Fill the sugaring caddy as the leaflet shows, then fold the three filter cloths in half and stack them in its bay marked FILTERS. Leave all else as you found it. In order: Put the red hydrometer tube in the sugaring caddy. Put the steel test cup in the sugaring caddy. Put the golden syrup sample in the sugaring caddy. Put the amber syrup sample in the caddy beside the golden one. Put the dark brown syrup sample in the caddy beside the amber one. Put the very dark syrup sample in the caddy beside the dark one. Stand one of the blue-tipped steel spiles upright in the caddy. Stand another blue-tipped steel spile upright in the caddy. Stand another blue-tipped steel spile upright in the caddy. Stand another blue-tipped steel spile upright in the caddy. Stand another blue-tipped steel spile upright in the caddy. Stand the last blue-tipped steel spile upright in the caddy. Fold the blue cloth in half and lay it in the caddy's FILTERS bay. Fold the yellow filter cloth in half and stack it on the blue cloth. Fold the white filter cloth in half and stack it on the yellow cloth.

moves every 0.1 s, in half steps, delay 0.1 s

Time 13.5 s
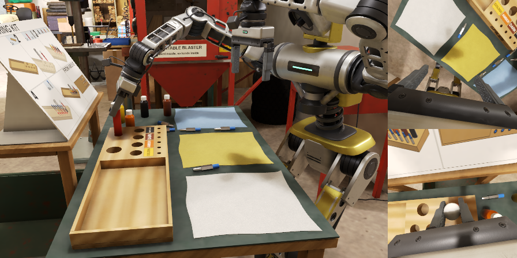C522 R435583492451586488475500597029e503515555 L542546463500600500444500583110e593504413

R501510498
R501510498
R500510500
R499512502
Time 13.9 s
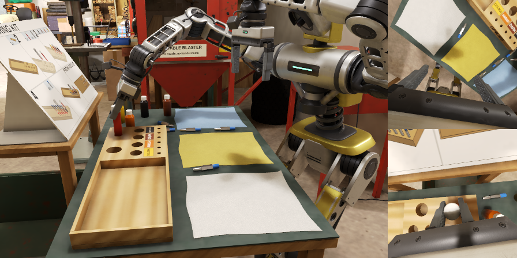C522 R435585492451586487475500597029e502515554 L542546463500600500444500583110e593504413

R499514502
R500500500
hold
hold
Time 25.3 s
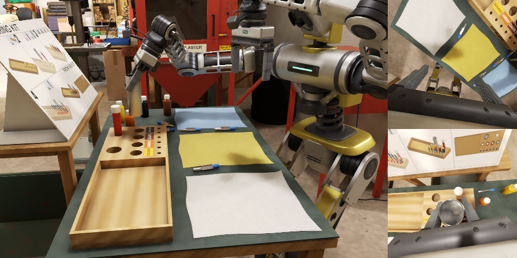C522 R451561490445582484472500596043e496554557 L542546463500600500444500583110e593504413

R479510440499490502500
R472514443500490500500
R468514445500490500500
R469516448499492502500
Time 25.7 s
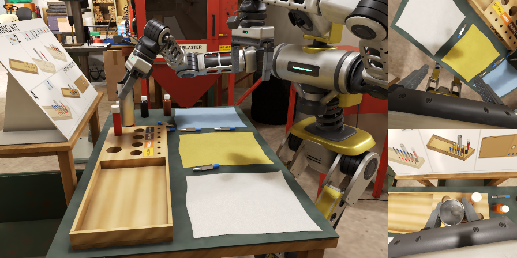C522 R446564475447582480465500594043e496553546 L542546463500600500444500583110e593504413

R470518453499492502500
R475522461500494500500
R480526468500496500500
R488528478499496502500
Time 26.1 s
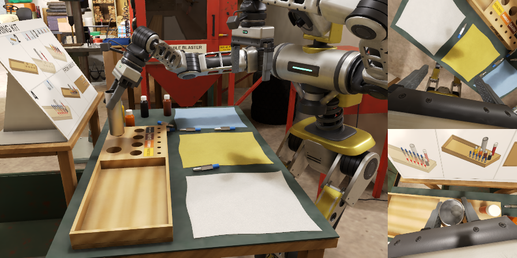C522 R440568465448582477459500591043e497552537 L542546463500600500444500583110e593504413

R491528488
R496524495
R499520497
R500514500
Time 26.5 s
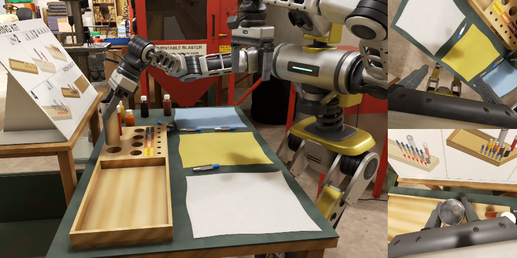C522 R438574461448582476458500591043e497554535 L542546463500600500444500583110e593504413

R500510500
hold
hold
hold
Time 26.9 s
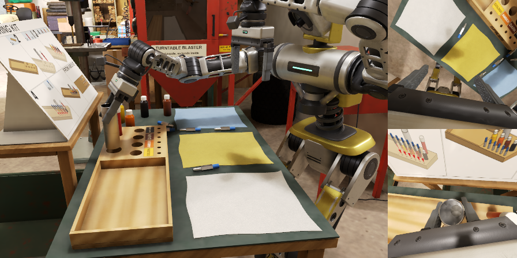C522 R438577461448582476458500591043e497556535 L542546463500600500444500583110e593504413

R502500501
R502504501
R501506503
R501508503
R501510503e501512498
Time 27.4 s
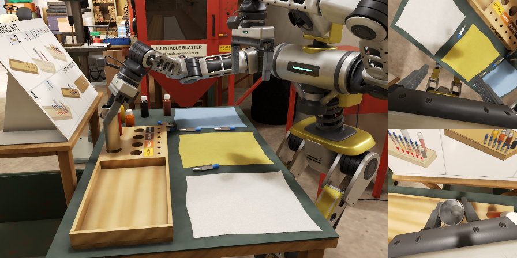C522 R438578462448582476458500591043e497556536 L542546463500600500444500583110e593504413

R502510501
R501510498
R500510500
R500510500
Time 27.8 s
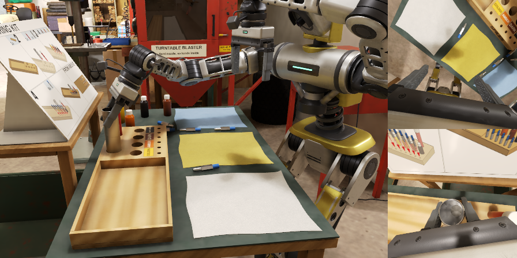C522 R438580462448582476458500591043e498558536 L542546463500600500444500583110e593504413

R500510500
R500510500
R500510500
R500510500
